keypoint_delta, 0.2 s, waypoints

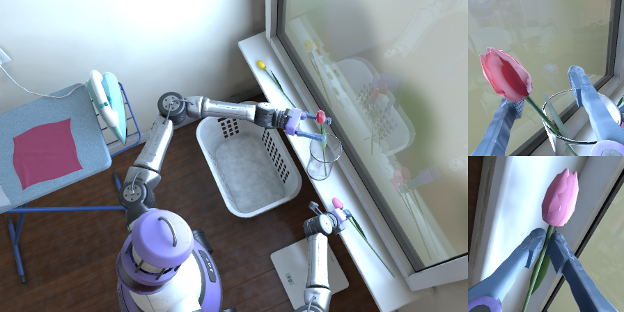R 289 1521 366, 58 74 36, 62 -68 39, 4. L 204 1305 609, 94 -8 -34, -34 -11 -93, 55. Camera 1578, -7 93 37, 100 7 0

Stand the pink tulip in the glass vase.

R500500500503497502497503498 L500500500502500504499499496
